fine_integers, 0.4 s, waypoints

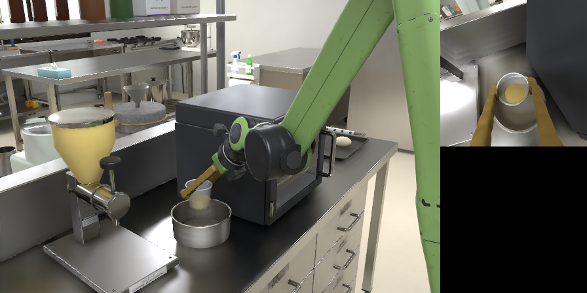R 294 -666 122, 39 -59 -71, -83 -56 0, 64. Camera 389 304 577, -14 -93 -33, -99 15 0
29407,-66550,12233,23037,-12219,9531,6413

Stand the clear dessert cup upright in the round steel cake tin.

29454,-66525,10228,23038,-12217,9532,6254
